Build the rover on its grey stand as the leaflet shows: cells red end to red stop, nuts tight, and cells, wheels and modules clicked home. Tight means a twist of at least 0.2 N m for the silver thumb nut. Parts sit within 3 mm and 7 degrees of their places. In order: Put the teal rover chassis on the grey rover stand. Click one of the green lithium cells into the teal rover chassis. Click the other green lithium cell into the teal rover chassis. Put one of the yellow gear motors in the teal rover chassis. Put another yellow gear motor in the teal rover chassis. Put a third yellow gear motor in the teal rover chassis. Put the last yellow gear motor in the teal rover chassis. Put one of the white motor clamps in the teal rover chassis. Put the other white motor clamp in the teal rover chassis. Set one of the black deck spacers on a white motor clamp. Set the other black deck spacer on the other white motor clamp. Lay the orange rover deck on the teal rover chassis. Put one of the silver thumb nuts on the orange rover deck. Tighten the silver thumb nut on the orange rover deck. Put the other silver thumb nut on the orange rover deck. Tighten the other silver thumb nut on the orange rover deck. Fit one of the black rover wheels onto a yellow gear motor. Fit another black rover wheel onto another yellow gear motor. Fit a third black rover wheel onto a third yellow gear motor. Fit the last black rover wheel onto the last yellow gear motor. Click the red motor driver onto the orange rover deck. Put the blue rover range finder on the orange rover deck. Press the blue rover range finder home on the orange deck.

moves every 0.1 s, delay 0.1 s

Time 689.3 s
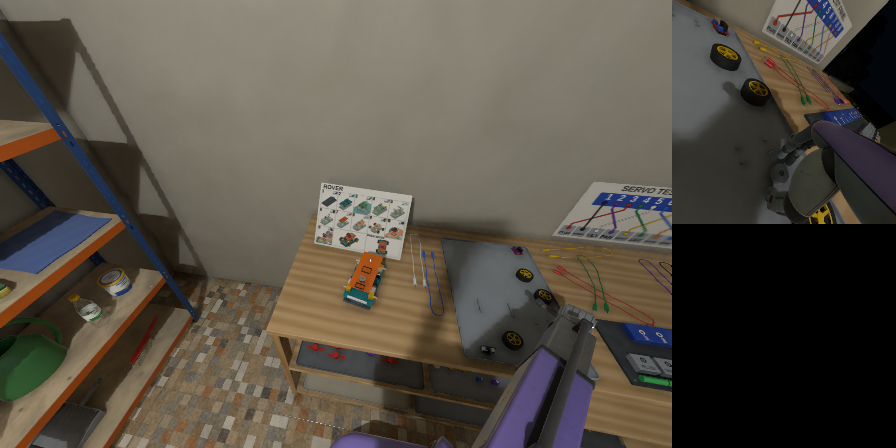C541 R692718350500600500592500539039t514521622i524575623m506574623r491531578l482532570e649661321

Rt501502500m500498500
Rt501506500i500496500m500494500
Rt501509500i500493500m500491500
Rt500512500i500490500m500489500
Rt500510500i500490500m500495500
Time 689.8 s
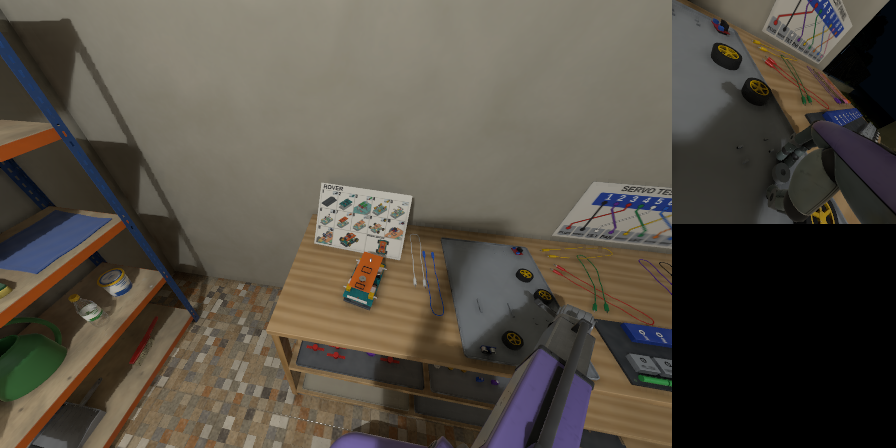C541 R692718350500600500592500539027t515526622i524569623m506567623r491531578l482532570e649661321

Rt500501500i500496500m500497500
Rt500498499i500496499m500500499
Rt500505498i500499499m500496498
R500501499t501512497i499497499m500494498r500499496l501500498
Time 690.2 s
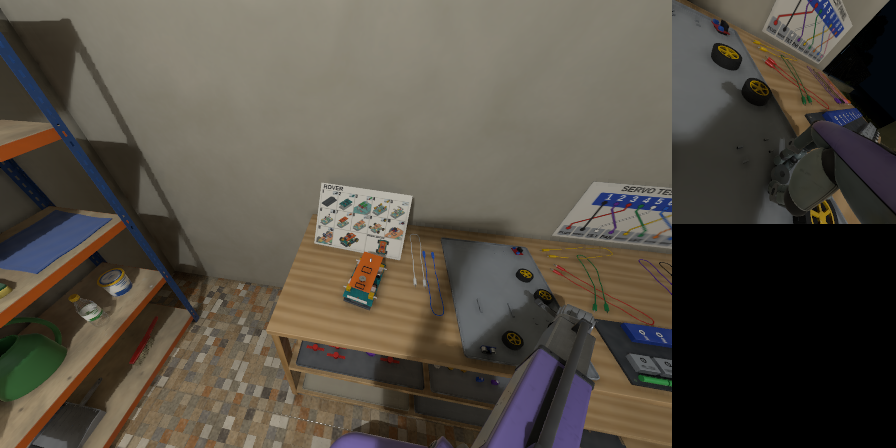C541 R692718350500600500592500539021t515528622i524562623m506565623r491531578l482532570e649661321

Rt502518495i499495499m500491497l502499496
Ri499494499r500499496
Rt501515495r500499496l502499496
Rm499491497r500499496l501499496
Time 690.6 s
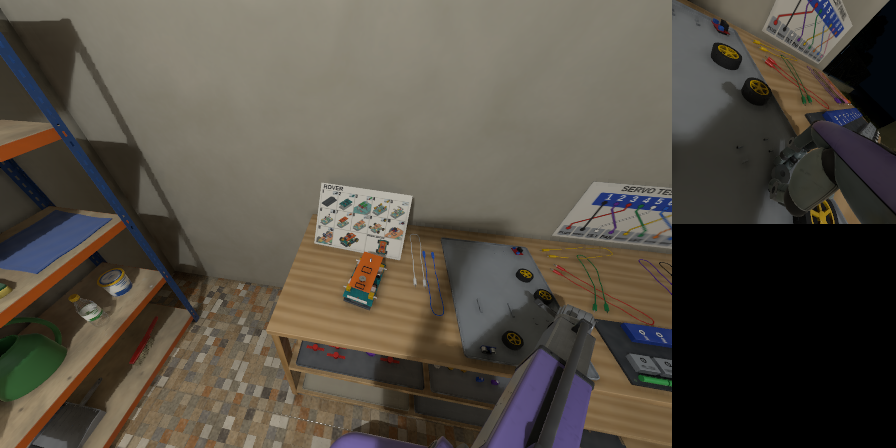C541 R692718350500600500592500539018t516530622i524562623m507564623r491530575l483531566e649661321

Rr500499496l501499496
Rr500499496l501500496
Rr500499496
R495495502500499500500r500499496l500500498
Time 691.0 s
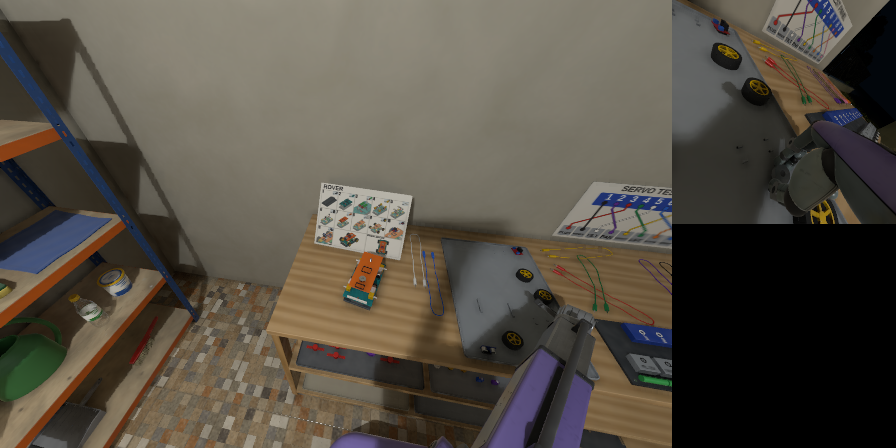C541 R692718350500600500592500539018t516530622i524562622m506564623r492529570l484530560e649661321

R487486505500497500500t500515495r500499496l500500498
R472480512500493500500t500512496i499496499m500492497r500500496
R455481519500489500500t499510497i499497499l500501498
R443484524500487500500r500500497
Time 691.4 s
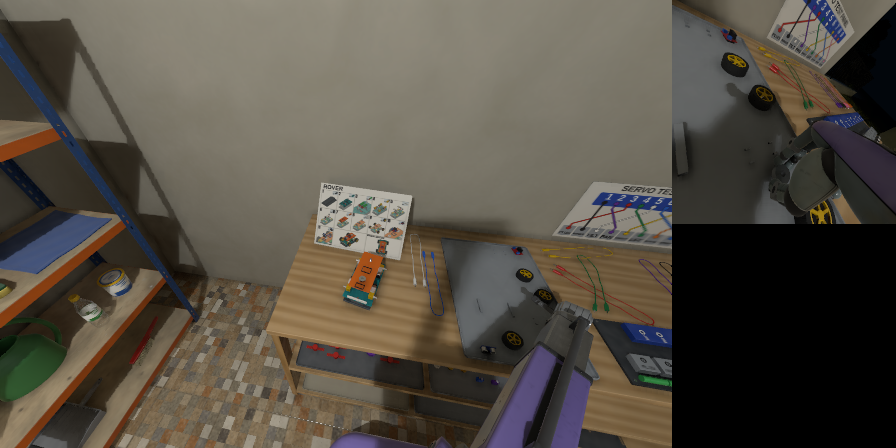C541 R684713353500600500589500545018t515531622i524562623m506565623r492528566l483530558e640656322

R439485525500486500500t500512496i499495499r500500497
R439486526500486501500t501514496m500491497
R439486526500486501500i499494499m500490497r500501498l501500501
R438486526501486501500t501514495
